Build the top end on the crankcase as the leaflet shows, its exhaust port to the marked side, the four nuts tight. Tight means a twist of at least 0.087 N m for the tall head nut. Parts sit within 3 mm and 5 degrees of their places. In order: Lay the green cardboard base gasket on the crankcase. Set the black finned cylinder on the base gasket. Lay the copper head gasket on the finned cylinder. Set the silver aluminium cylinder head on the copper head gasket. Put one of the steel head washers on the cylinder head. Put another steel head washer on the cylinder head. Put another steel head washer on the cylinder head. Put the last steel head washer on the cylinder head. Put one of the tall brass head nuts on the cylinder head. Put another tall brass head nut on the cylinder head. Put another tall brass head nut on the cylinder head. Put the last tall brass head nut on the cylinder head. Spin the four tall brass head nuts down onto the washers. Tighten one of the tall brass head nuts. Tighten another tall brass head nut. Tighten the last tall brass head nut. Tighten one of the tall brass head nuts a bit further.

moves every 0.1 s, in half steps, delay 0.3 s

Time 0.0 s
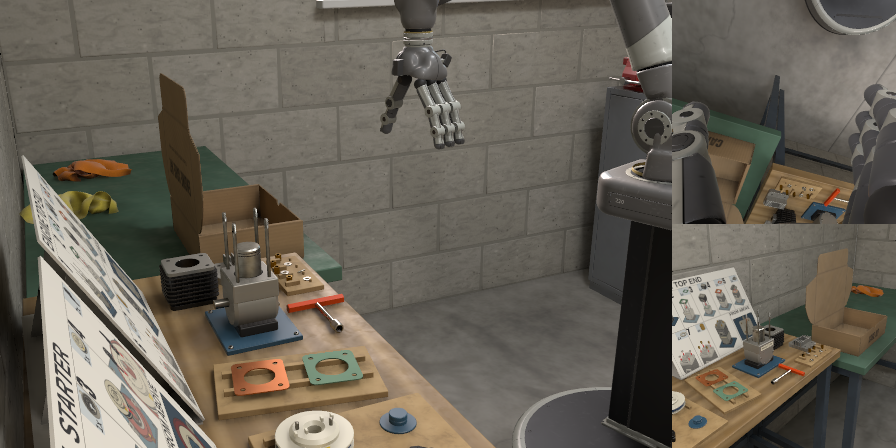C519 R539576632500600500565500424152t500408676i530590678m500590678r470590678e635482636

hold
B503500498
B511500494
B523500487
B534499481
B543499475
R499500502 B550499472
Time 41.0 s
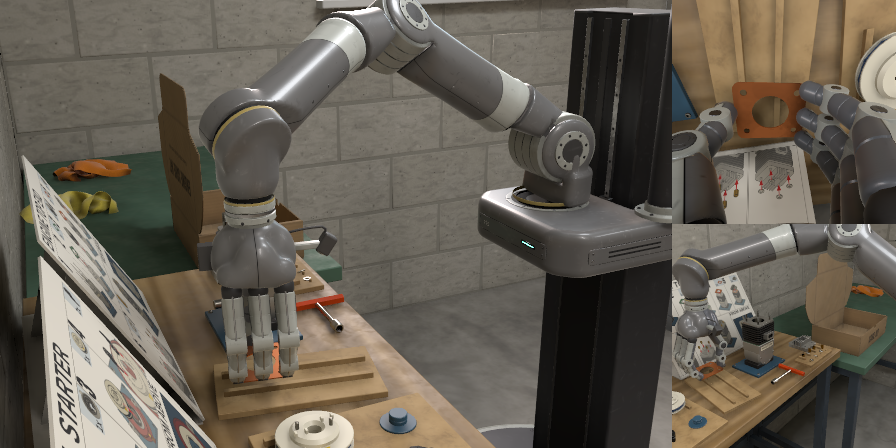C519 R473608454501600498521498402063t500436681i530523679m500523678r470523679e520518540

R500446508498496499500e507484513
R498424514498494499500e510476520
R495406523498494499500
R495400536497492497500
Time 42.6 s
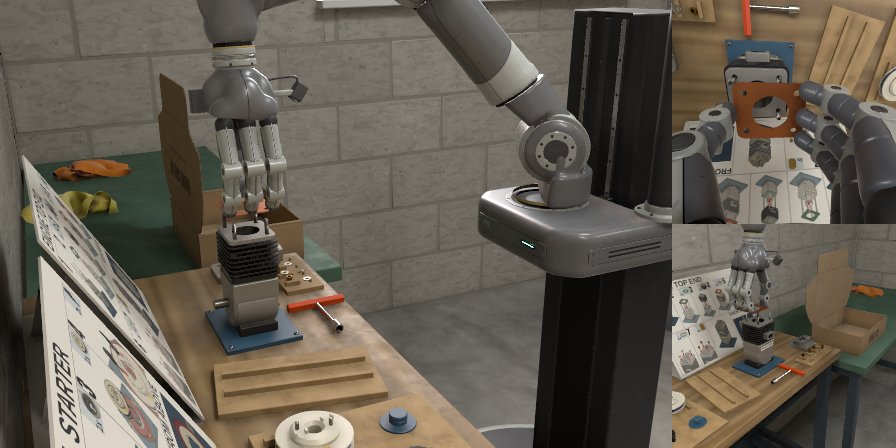C519 R465570500504599491538490408063t500437681i530523679m500523678r470523679e533495575

hold
hold
hold
R500502500
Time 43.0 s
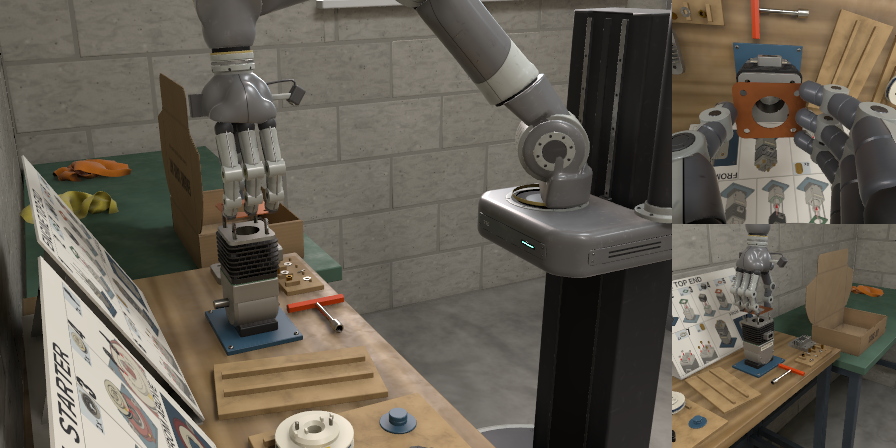C519 R465572502505599491539490408063t500437681i530523679m500523678r470523679e533495576

hold
R500504500
R502506501499500502500
R502510501
R500510500
R497510501
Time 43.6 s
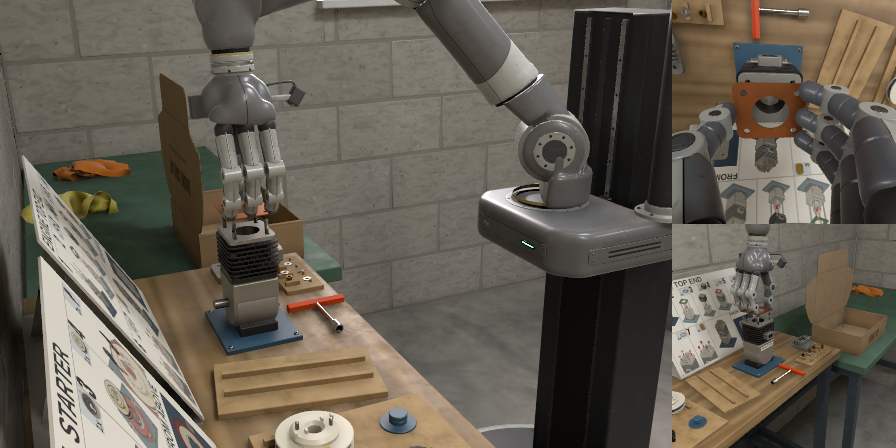C519 R465572502505599491539490408063t500437681i530523679m500523678r470523679e533495576

R499510502
R502510501
R500510500
R500510500
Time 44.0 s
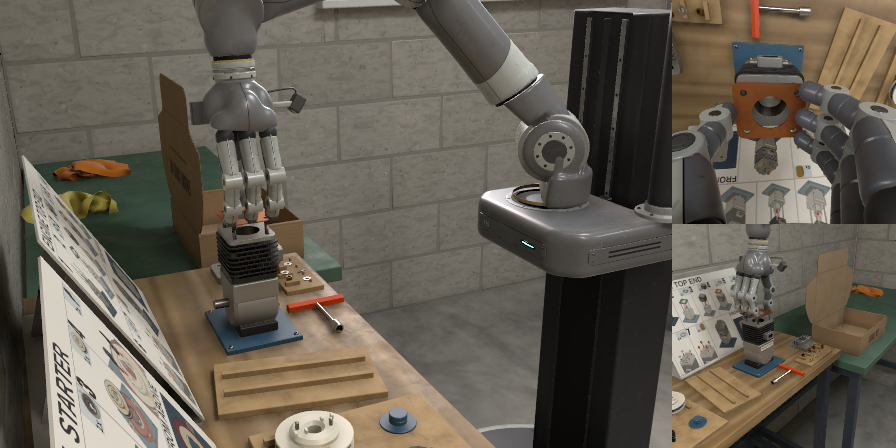C519 R465575502504600491539490408062t500437681i530524679m500522678r470523679e533495577

R500510500
R499508502
R499508502
R500506500
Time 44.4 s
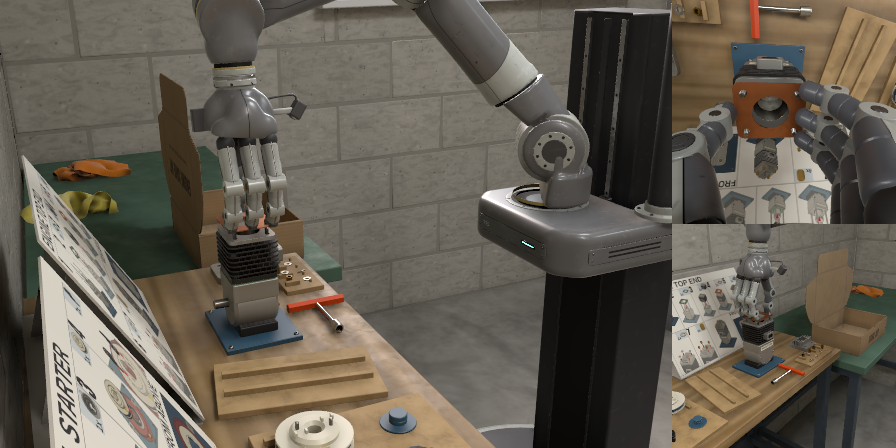C519 R465577502504599491539490408062t500437681i530524679m500522678r470524679e532496577

R500504500
hold
hold
Rt500505500i500497499r500497499
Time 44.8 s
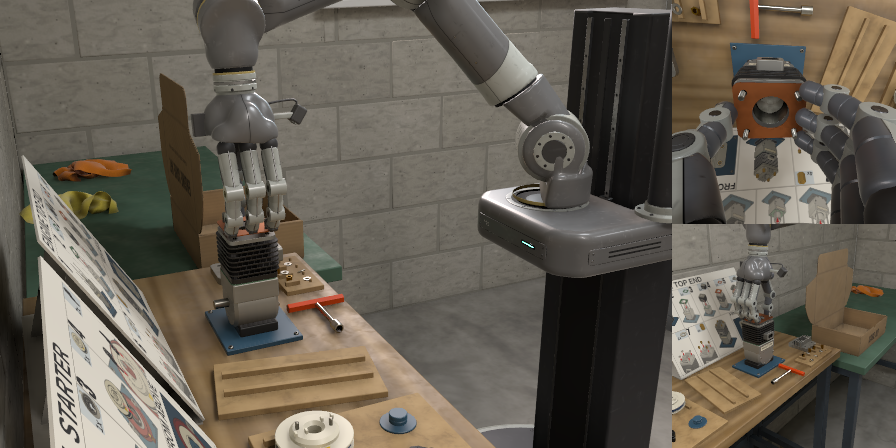C519 R465578502504600491539490408062t500437681i530524679m500523678r470524679e532496577

Rt500502500i500499500m500499500r500499500
Rt500499500i500501500m500501500r500501500
Rt500498500i500502500m500502500r500502500
Rt500496500i500504500m500504500r500504500
Rt500495500i500505500m500505500r500505500
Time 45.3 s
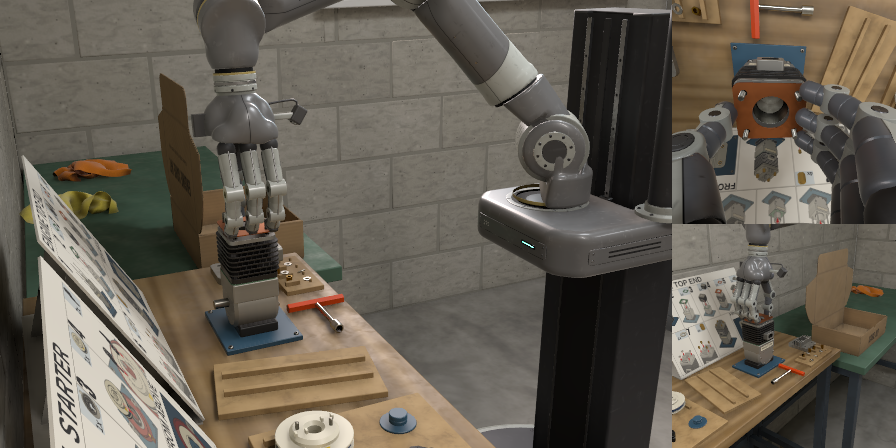C519 R465578502504600491539490408063t500436680i530524679m500523678r470524679e532496577

Rt500484498i500519500m500520500r500519500
Rt500479496i500526501m500535500r500526501
Rt500484497i500535499m500535500r500535499
Rt500488497i500527499m500526499r500527499
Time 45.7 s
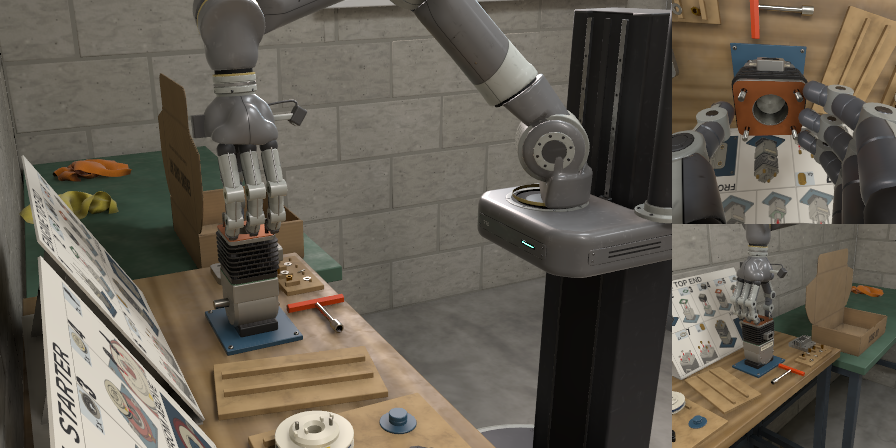C519 R465579502504600491539490408078t500430680i530532679m500531679r470532679e532496577

Rt500497498
Rt500502499r500506499
Rt500505499
Rt500506500
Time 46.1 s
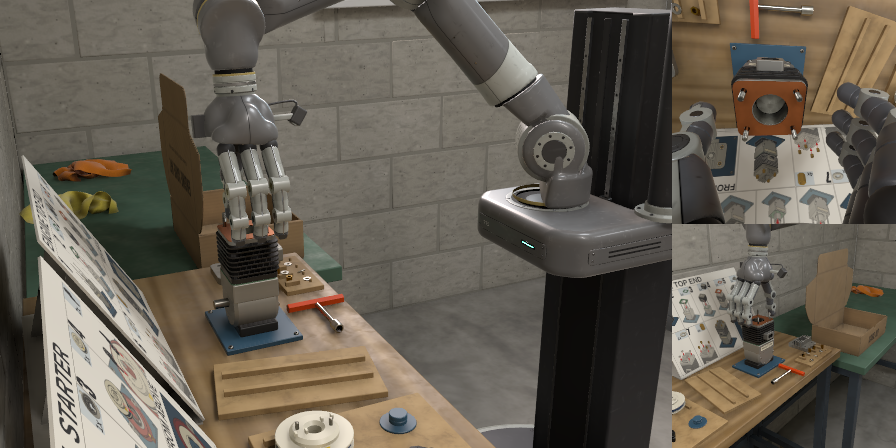C519 R465579502504599491539490408131t500413677i530567679m500567678r470567679e532496577

Rt500506499
Rt500506500
Rt500507500
Rt500507500
hold
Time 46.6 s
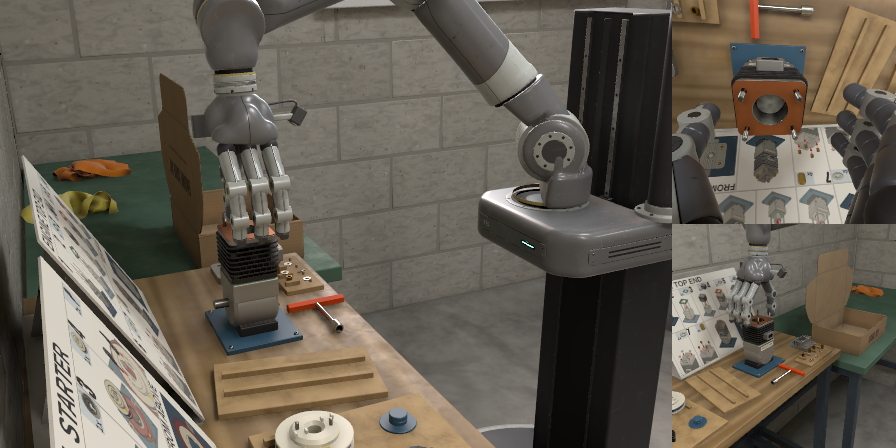C519 R465579502504600491539490408124t500421676i530568678m500568678r470568678e532496577

hold
hold
hold
hold
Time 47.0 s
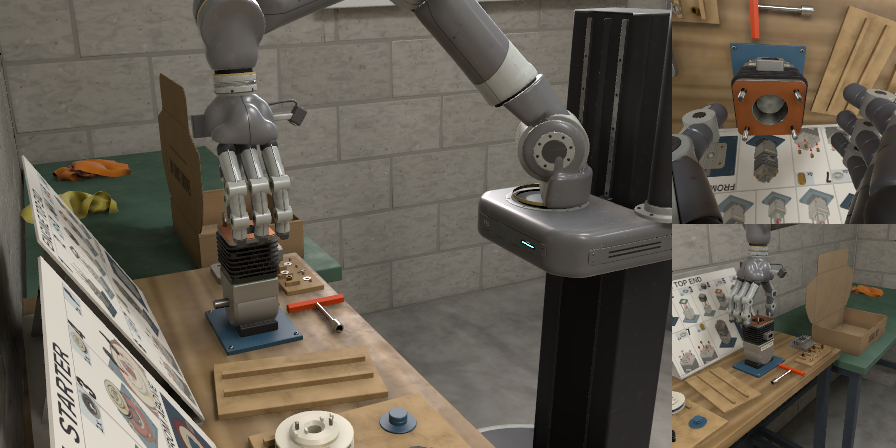C519 R465579502504600491539490408117t500428676i530568678m500568678r470568678e532496577

R500494500
R499486502
R499472510
R495462523
R489460547502500501500
R484468570504500501500
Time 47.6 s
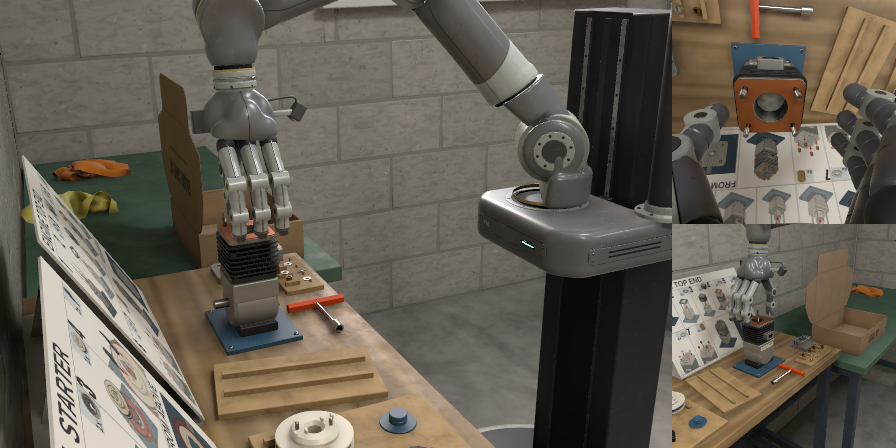C519 R465575503504600491539490408116t500429676i530568678m500568678r470568678e533495577

R478484591504500501500e516492535
R475504605504502499500e514496542
R474526609504502499500e512498542
R475540605506500502500e508500540
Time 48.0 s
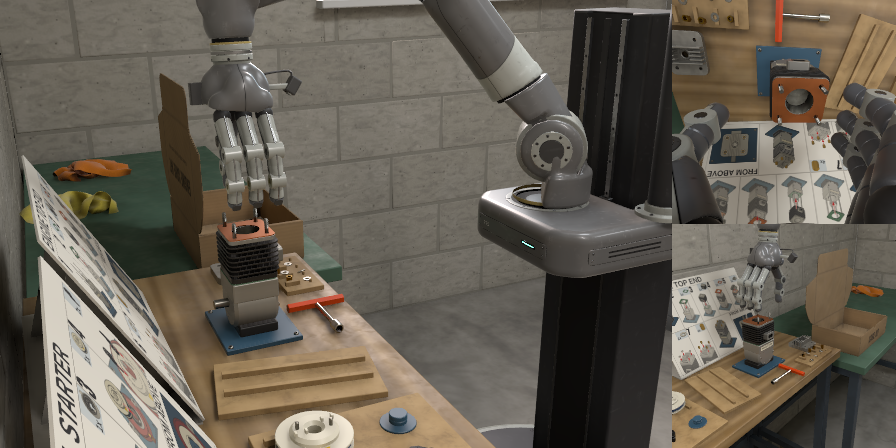C519 R461569518502600493539492408116t500429676i530568678m500568678r470568678e538492583

R477556600506500502500
R478568591506500502500
R480584576
R485592562504500501500
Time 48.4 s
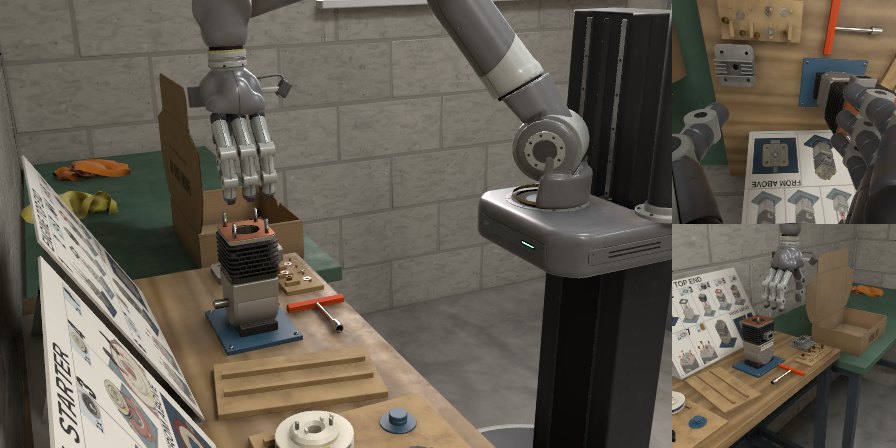C519 R456577541502600496538495408116t500429676i530568678m500568678r470568678e539493592

R490590545505500504500
R495582528
R498560514e483520514
R498538506502502501500e489514509
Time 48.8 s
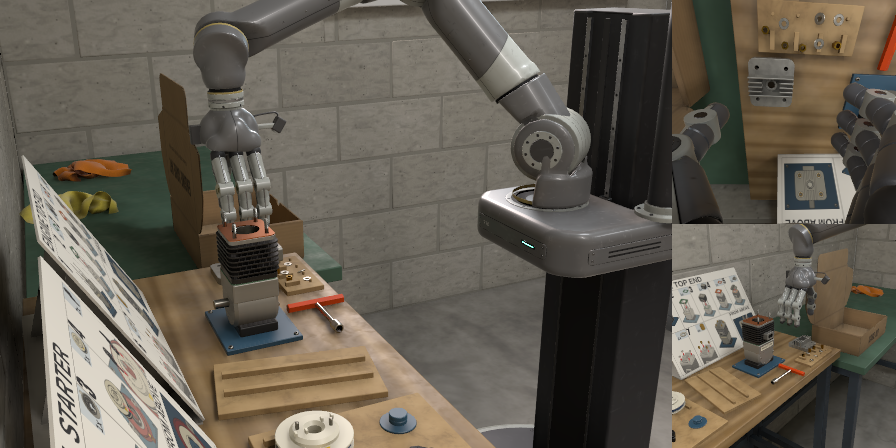C519 R452597556501600499539499408116t500429676i530568678m500568678r470568678e536497598

R499516502
hold
hold
hold
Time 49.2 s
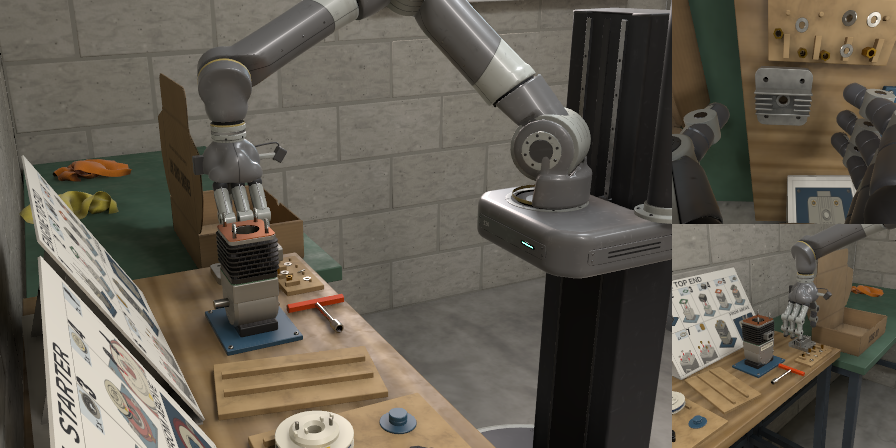C519 R452607558501600500538500407116t500429676i530568678m500568678r470568678e533500600

R500504500t500507500i500493500m500492500r500492500
R498512499t500511500i500489500m500488500r500488500
R496524499499498502500i500489500m500488500r500488500
R496532499t500508500i500496500m500495500r500495500
R498536499t500506500i500496500m500496500r500497500
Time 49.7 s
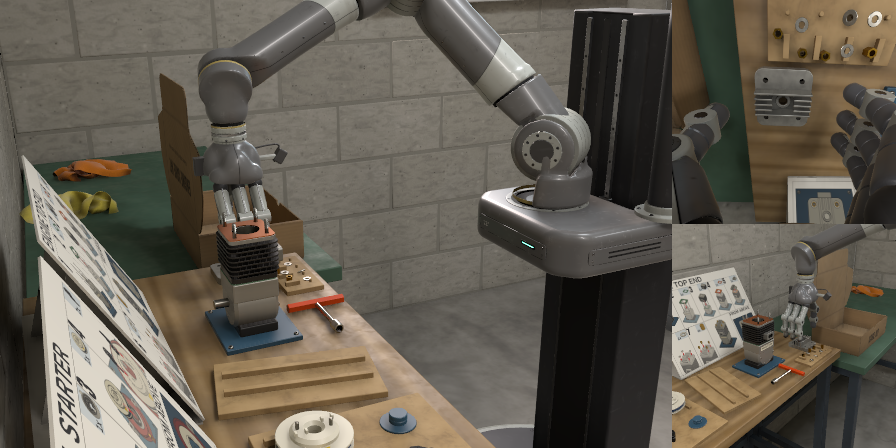C519 R452607558500600500538500407109t500432676i530565678m500564678r470564678e532501600

R498536499t500496500i500499500m500498500
R499530502t500506500i500493500m500492500r500492500
R502522501t500503500i500498500m500499500r500499500
R500512500t500509500i500496500m500497500r500496500
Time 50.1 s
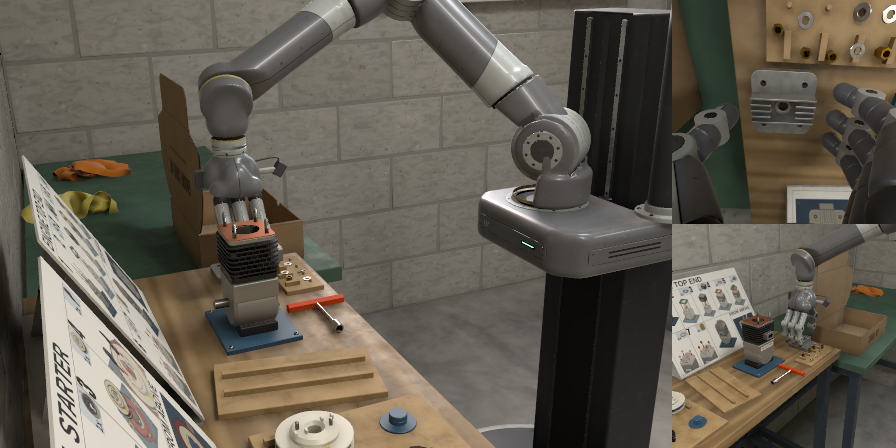C519 R451615558500600500539500408092t500441676i530557678m500556678r470556678e529504600

R500506500t500501500i500501500m500503500r500503500
Rr500502500
hold
hold
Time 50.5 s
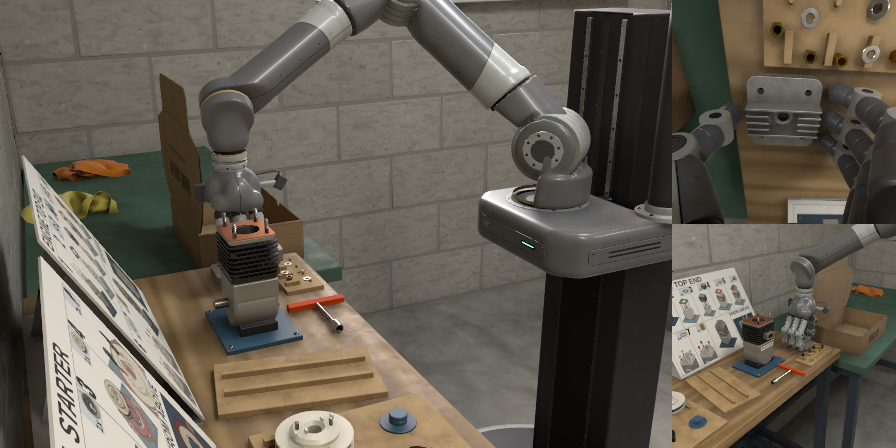C519 R451619558500600500539500408084t500445676i530553678m500552678r470552678e528505601

hold
Rt500504500i500495500m500495500r500495500
hold
Rm500495500r500495500
Rt500504500i500495500m500495500r500495500
Rt500504500i500495500m500495500r500495500
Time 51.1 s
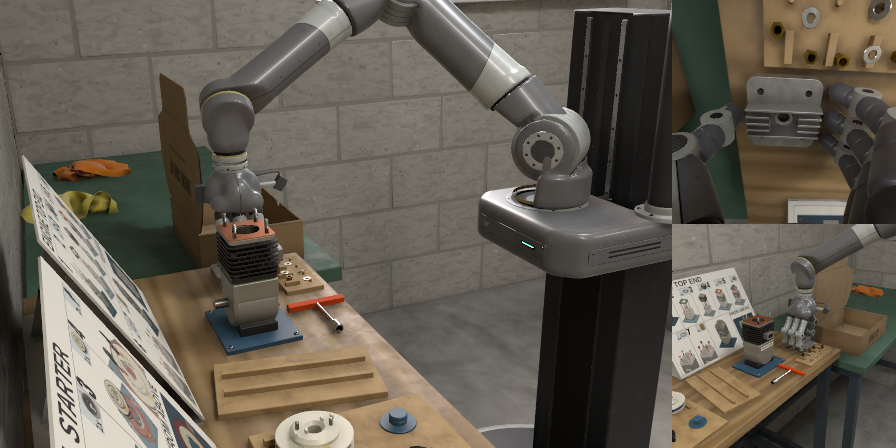C519 R451619558499600500539500408084t500445676i530552678m500552678r470552678e528505601

Rt500504500i500495500m500495500r500495500
Rt500505500i500495500m500495500r500495500
Rt500505500i500495500m500495500r500495500
Rt500503499i500498499m500499500r500499500
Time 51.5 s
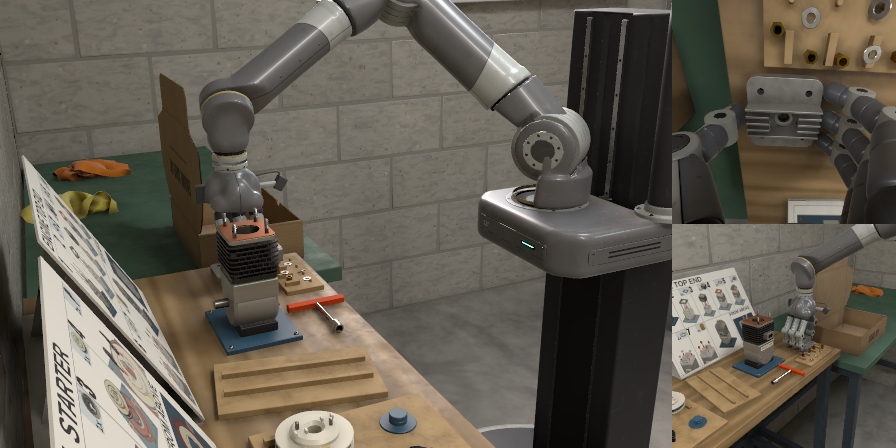C519 R451619558499600500539500408074t500449676i530546678m500546678r470546678e528505601

Rt500510498i500496499m500496499r500496499
Rt500517497i500492499m500492499r500492499
Rt500519497i500491499m500491499r500491499
Rt500519497i500489499m500490499r500489499
R500498500
R500494500m500490499
R500488500
R501480498
R501474498
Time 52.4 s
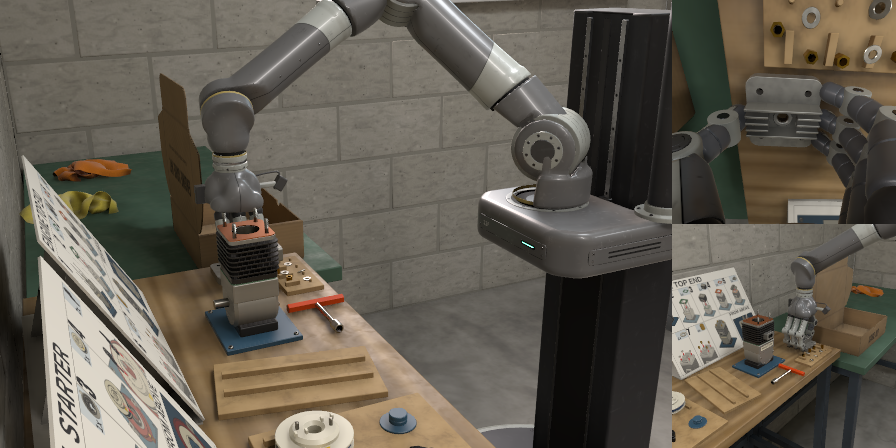C519 R451619558500600500539500408069t500452676i530544678m500544678r470544678e528505601

R500472500
R499472502
R500476500
R500484500
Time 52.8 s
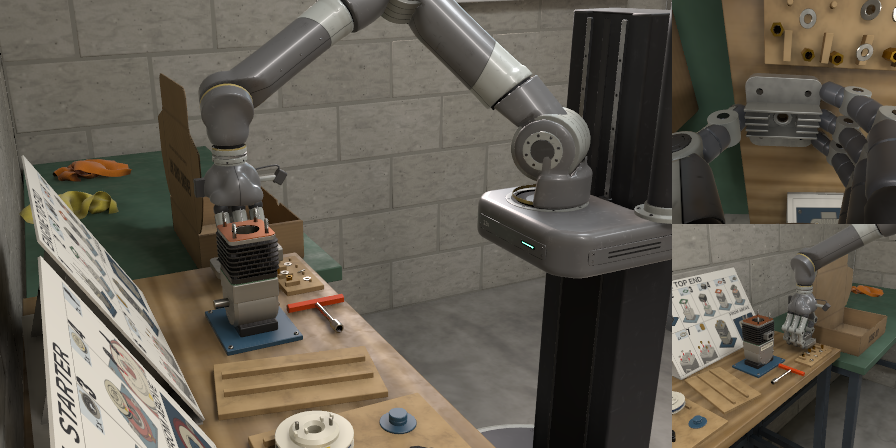C519 R451615558499600500539500408069t500452676i530544678m500544678r470544678e530503600

R500492500
hold
hold
R501484496500506500500
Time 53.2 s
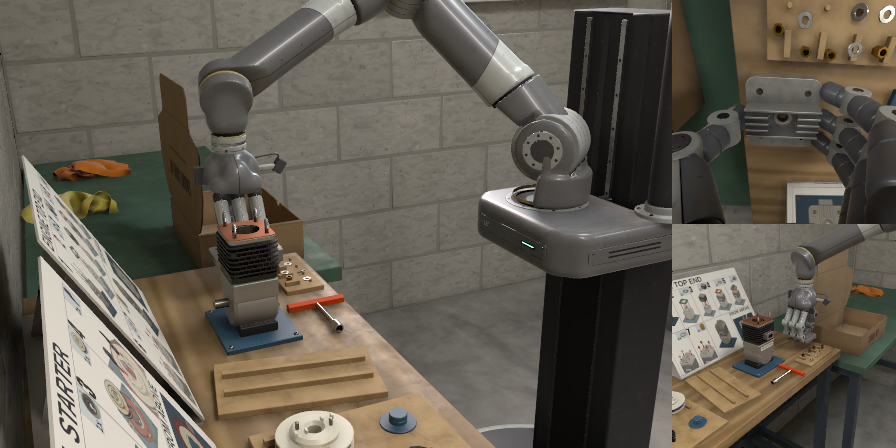C519 R451610558499600500539500408069t500452676i530544678m500544678r470544678e531501600

R502468492500516500500e508490494
R504446480500532500500e516482484
R507428471501546498500e522472471
R513414452500556500500e526466458
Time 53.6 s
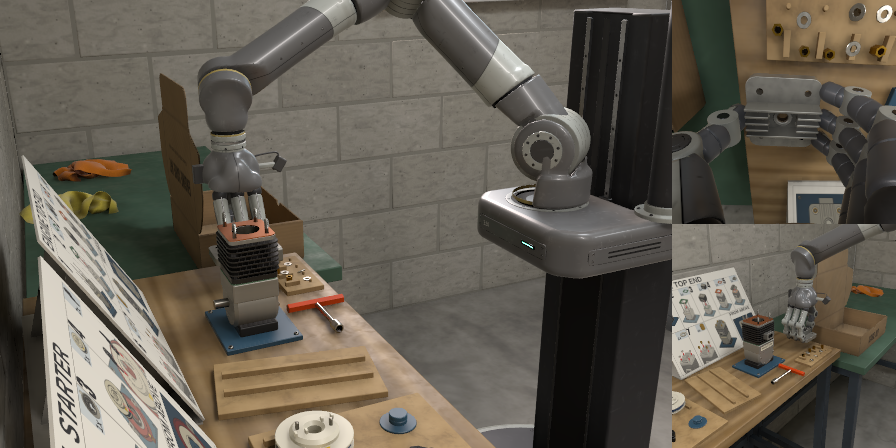C519 R451608557500600500535500406069t500452676i530544678m500544678r470544678e533500599

R515408438500564500500e528468452
R519410426501566498500e523474448
R519416418500566500500e517478447
R521426412500566500500e512484447
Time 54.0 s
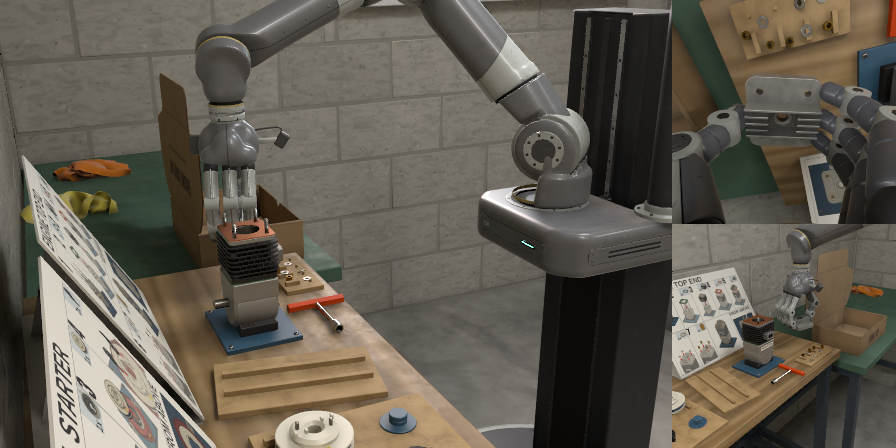C519 R453592549499600500498500400069t500452676i530544678m500544678r470544678e538493591

R523434407500566500500e506490447
R522448402500566500500
R524464403500566500500
R523486413500560500500
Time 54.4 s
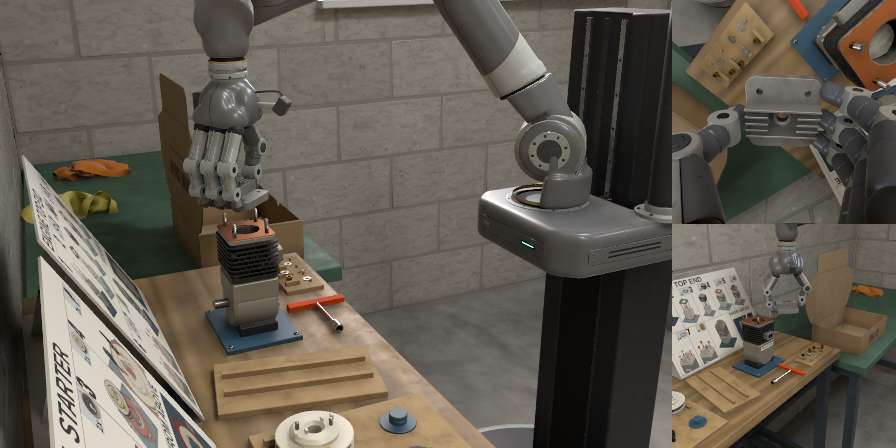C519 R458574530499600500448500414069t500452676i530544678m500544678r470544678e542489579

R518504430500548500500
R510514455498534499500
R505516477497522501500
R502510492
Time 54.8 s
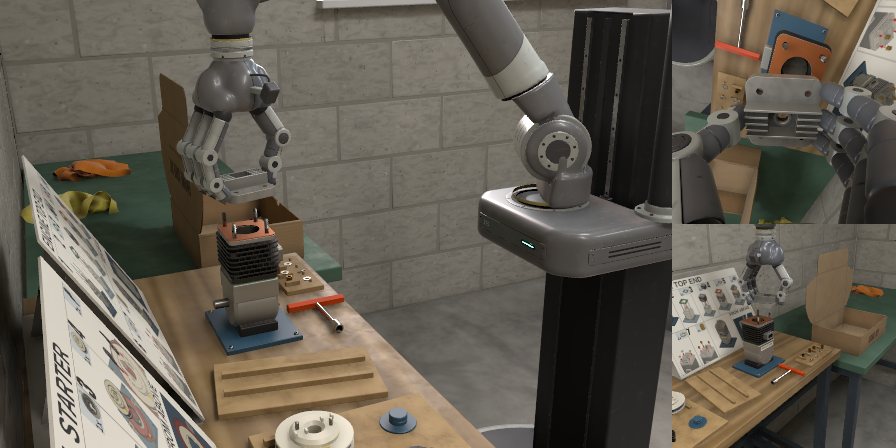C519 R463568510500600501414500448069t500452676i530544678m500544678r470544678e540490568

R501502498500502500500
hold
hold
hold
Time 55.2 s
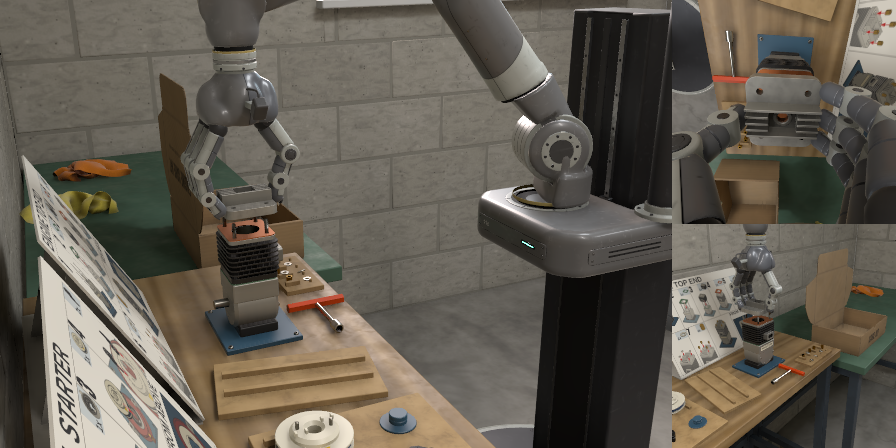C519 R464571505499600501408500461069t500452676i530544678m500544678r470544678e540491567

hold
R500500500
R499504502499500502500
R499506502
R500506500
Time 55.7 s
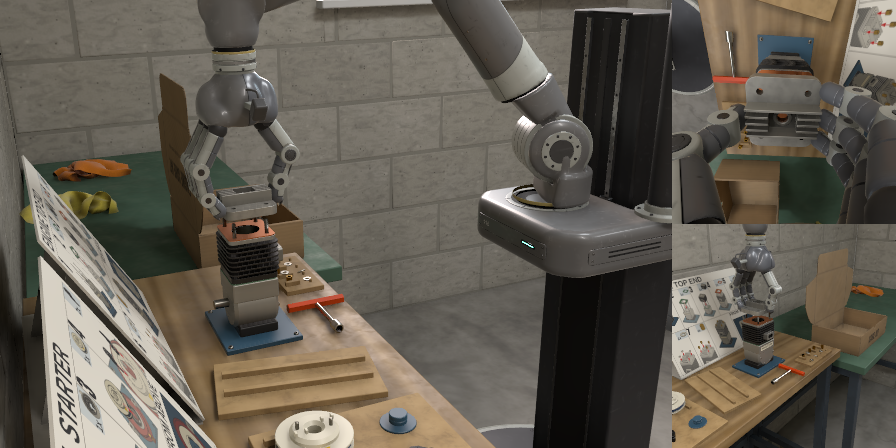C519 R464571505500600501408500461069t500452676i530544678m500544678r470544678e540491567

R500508500
R500510500
R500508500
R500508500
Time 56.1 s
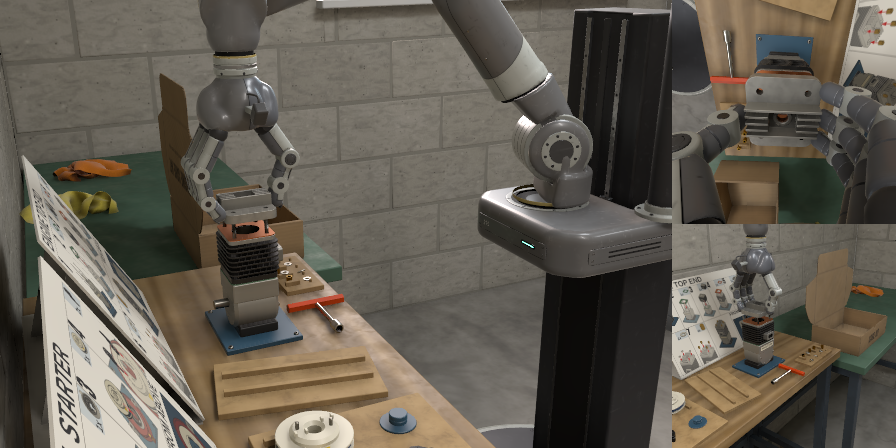C519 R463573505499600501408499461069t500452676i530544678m500544678r470544678e540491567

R500508500
R500510500
R502510501
R502508501
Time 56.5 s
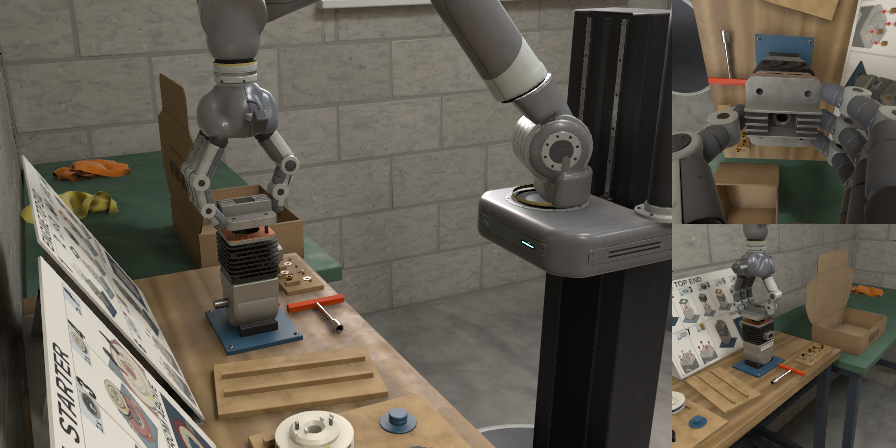C519 R463575505499600501408499461069t500452676i530544678m500544678r470544678e539491567

R500506500
R500508500
R500506500
R500504500
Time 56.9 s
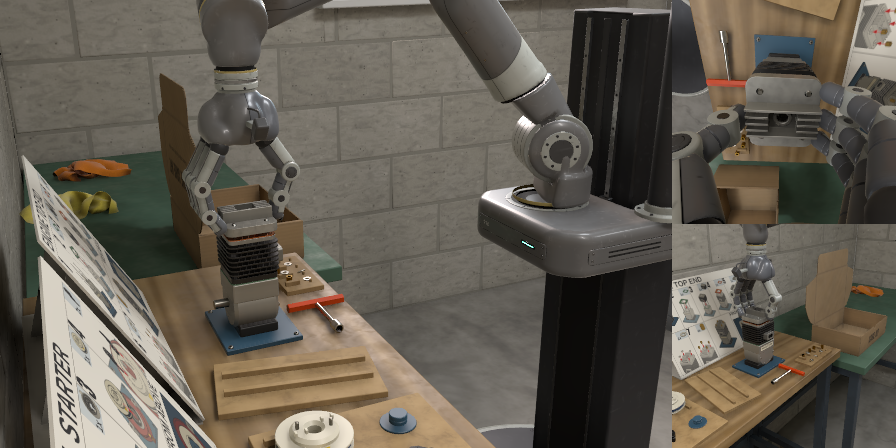C519 R463578505499600501408499461069t500452676i530544678m500544678r470544678e539491567

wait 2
R499502502t500509499i500495499m500495499r500495499
Rt500501500i500499500m500499500r500499500
Rt500498500i500501500m500502500r500502500
Rt500497500i500503500m500503500r500503500
Rt500497500i500504500m500504500r500504500
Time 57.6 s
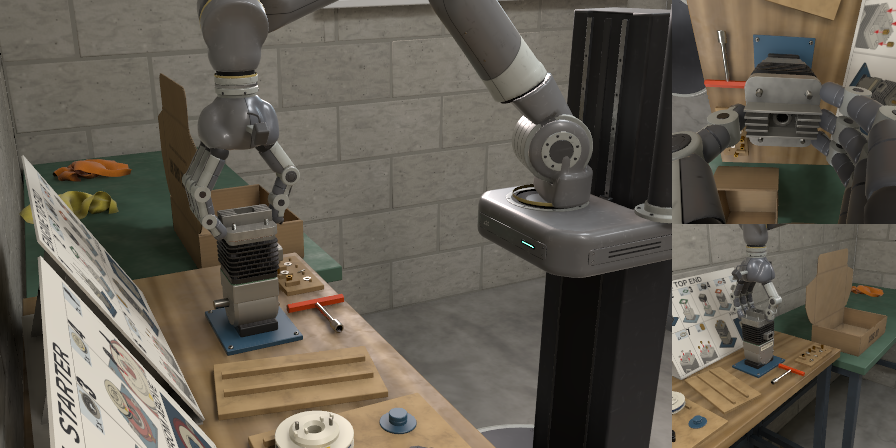C519 R463579505499600500408499461071t500450676i530545678m500545678r470545678e538491567

Rt500493500i500509500m500508500r500509500
Rm500508500
Rt500496500
hold
Rm500501500
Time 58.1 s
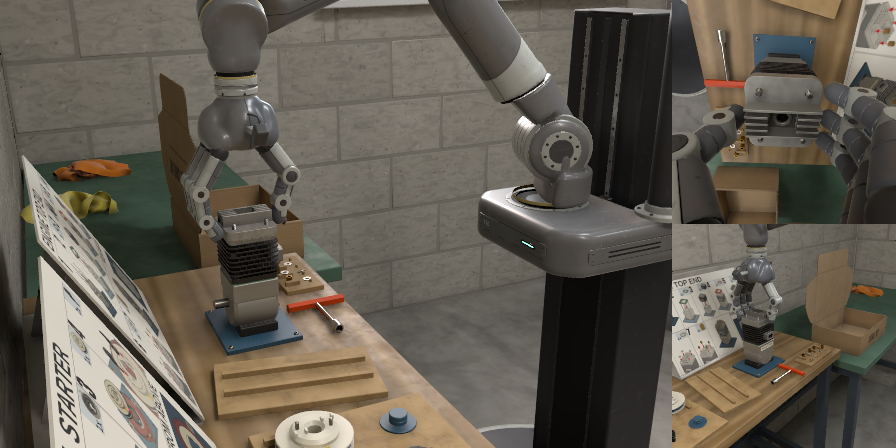C519 R463579505499600501408499461084t500445676i530552678m500552678r470553678e538492567

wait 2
R500496500
R500490500
R502476501
R502460501e507496504
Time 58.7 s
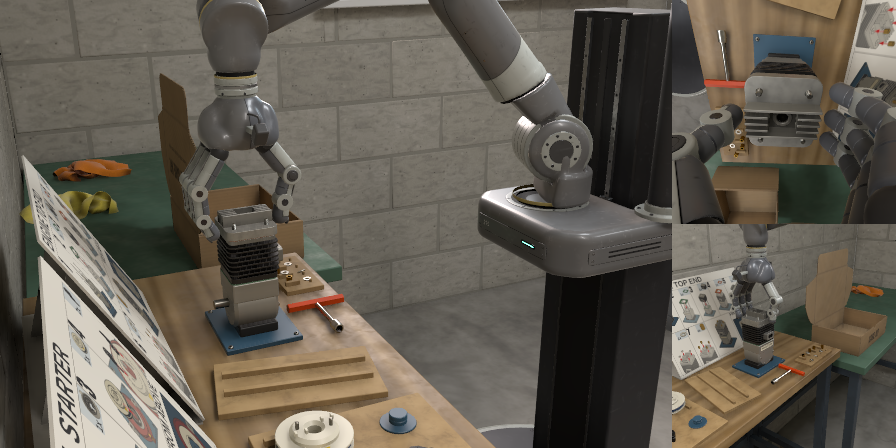C519 R463579505499600501408499461087t500444676i530554678m500554678r470554678e538491567

R501452498
R500450500500500500500
R498456499
R500468500
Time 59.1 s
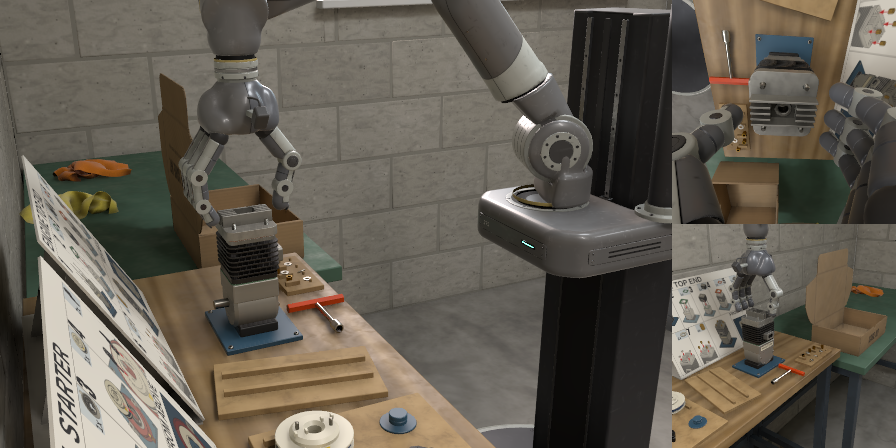C519 R464571505499600500408499461087t500444676i530554678m500554678r470554678e540491567

R500484500
hold
hold
hold
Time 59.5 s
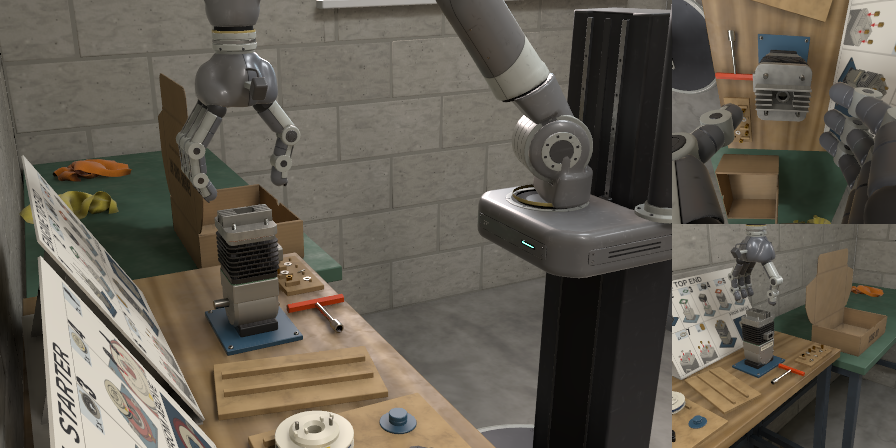C519 R463564505499600500408499461087t500444676i530554678m500554678r470554678e541490567

hold
Ri500501500
Rt500494502i500511501m500505501r500511501
Rt500486503i500530499m500517502r500530499
Rt500471501i500549491m500528501r500549491
Rt500473500i500547486m500528499r500553481
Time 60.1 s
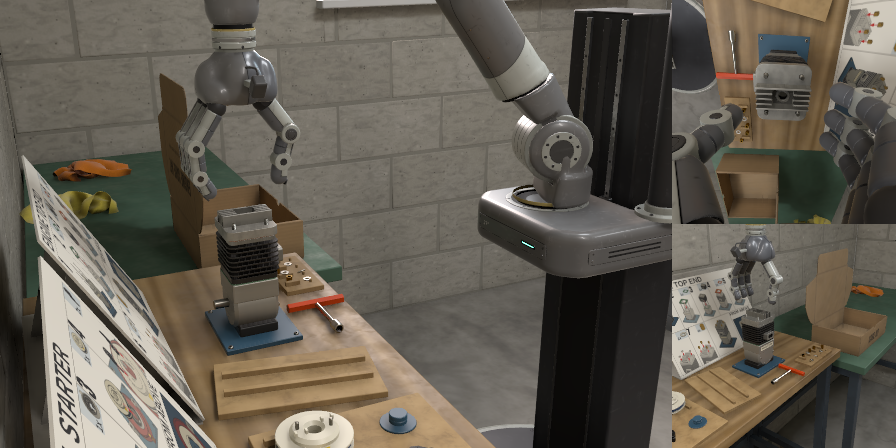C519 R463564505499600500408499461090t500442676i530557679m500556678r470557679e541490567

Rt500477497i500536483m500519498r500533485
Rt500489498i500522485r500517489
Rt500495498i500512490r500509493
Rt500498499r500507495
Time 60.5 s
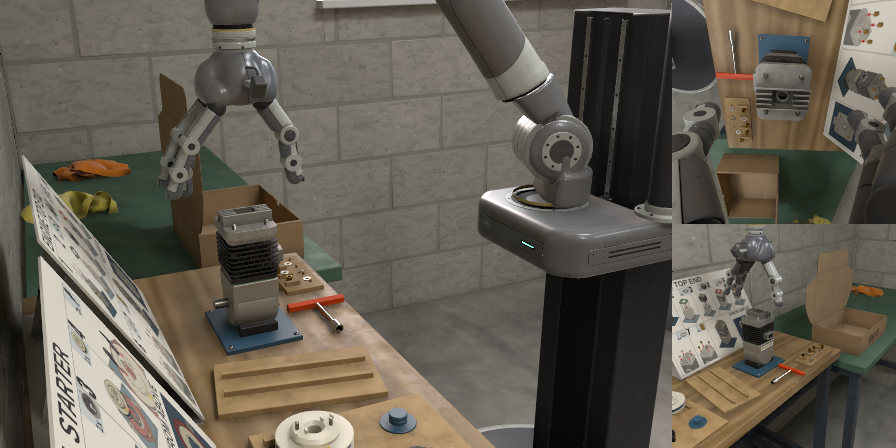C519 R463564505499600500408499461146t500415678i530608669m500585679r470610667e541490567

R499498502t500503499i500503498m500496500r500505496
R502498507t500511500m500488500
R503496516500502500500t500511500
R506498527500506500500t500510499m500490499
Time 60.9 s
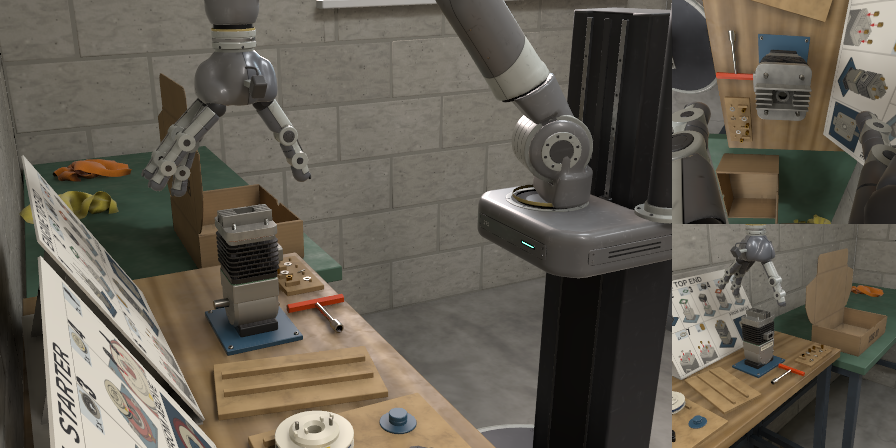C519 R463564505499600500408499461152t500409676i530625657m500589679r470625657e541490567

R508500540500510500500t500508499m500490499
R511508552500512500500t500507500m500489500
R513514559498514499500t500506500m500488500
R514522561499514497500t500507500m500488500
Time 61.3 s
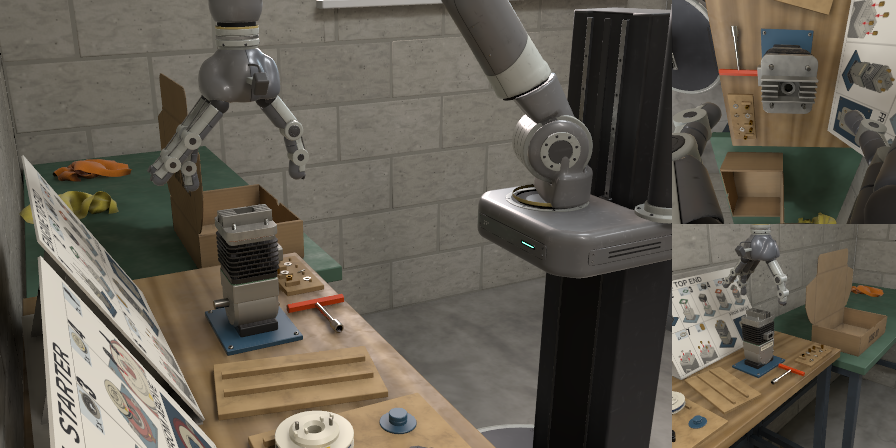C519 R465563511499600501406499465128t500422676i530625657m500574678r470620661e545487569

R513528559501512498500t500507500m500488500
R512532554500512500500t500508500m500488500
R513536552500514500500t500508500m500488500
R513540552501514498500t500509500m500488496
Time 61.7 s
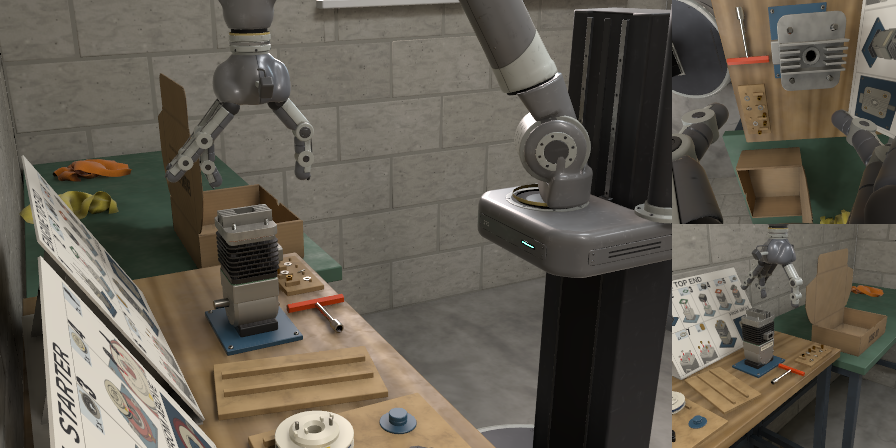C519 R468568524499600500403499475106t500430676i530625657m500559678r470620661e552483574

R510544547501512498500t500509500m500488490
R510548543500514500500t500510500m500487483e505498516
R508550540500514500500t500510499m500489486
R507552538500512500500t500509499m500490492
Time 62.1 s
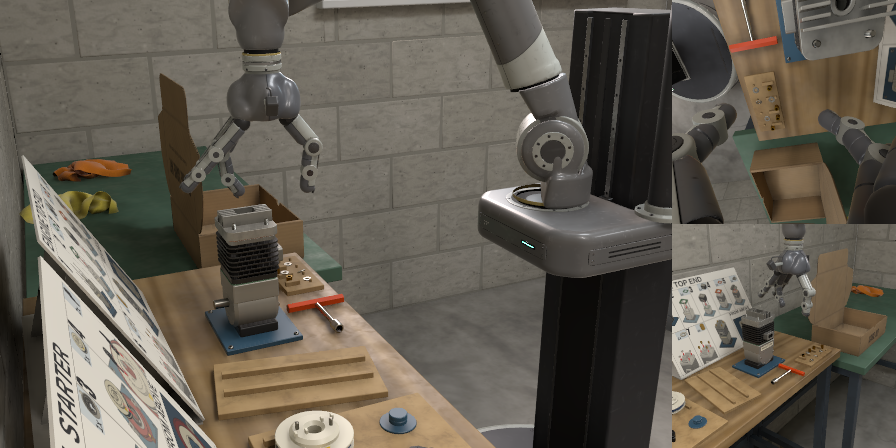C519 R470576534500600500401500484084t500438676i530625657m500545676r470620661e556482576

R507556532500510500500t500511493m500490498
R507558525500510500500t500512488m500488500
R505560523500508500500t500512484m500488500
R505564518500504500500t500512488m500495500
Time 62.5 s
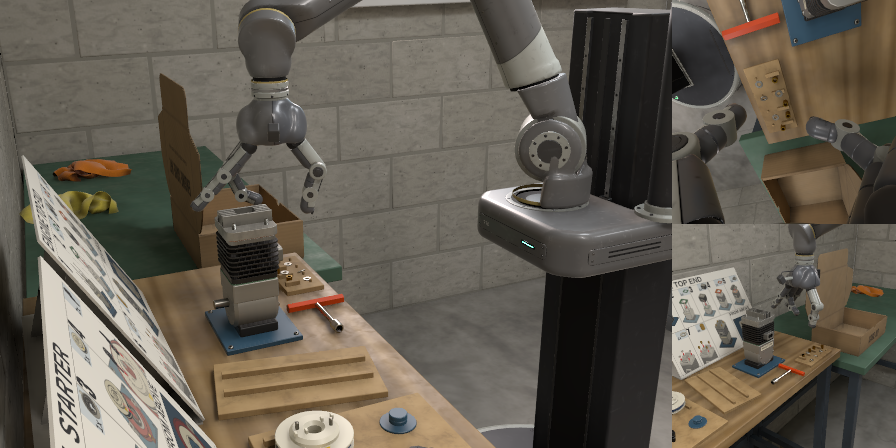C519 R472589543500600500400500494055t500451674i530625657m500529660r470620661e556482580

R504562514t500509493m500495500
R501556509t500507498
R500548506t500506500m500498500
R501534503t500505501
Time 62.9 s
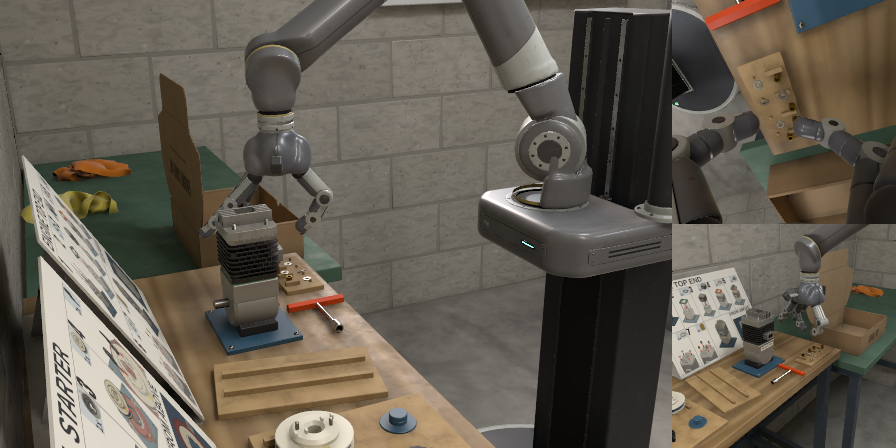C519 R473604548501600500400501498029t500467658i530625657m500519660r470620661e551484581

R502520501t500507500
R502508501t500506500
Rt500506500
R499500502t500505500
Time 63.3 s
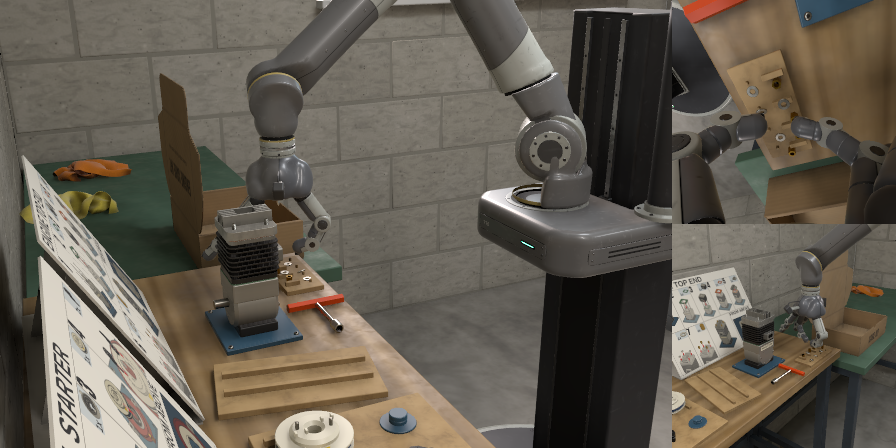C519 R473612548500600500400500498020t500473658i530625657m500517660r470620661e547486582

Rt500501499m500498499
R500500500t500502498i500498502m500495497r500503498
Rt500501499i500499500m500499499r500505496
R500502500t500503499i500498501m500497499r500502498
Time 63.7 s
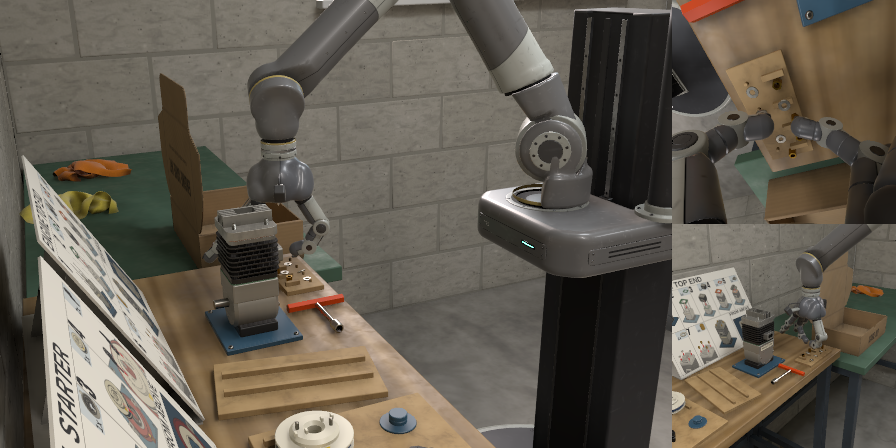C519 R473612549500600500400500498015t500479658i530625657m500517660r470620661e547486582

R500508500t500502501i500502498m500503502r500502498
R500518500500502500500i500503497r500503497
R501526498i500503497
R501526498i500505496
